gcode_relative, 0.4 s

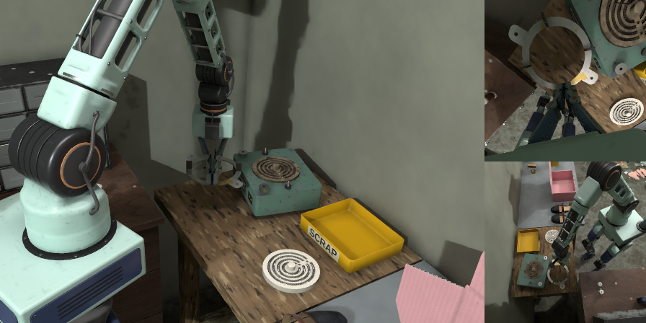R 479 92 120, 0 0 -100, 63 -78 0, 3. Base. Camera -310 -622 792, 68 53 -51, 64 -77 5

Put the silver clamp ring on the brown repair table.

G91 G1 X-7.1 Y3.9 Z-37.9 A-0.1 B0.1 C5.4 S0.0
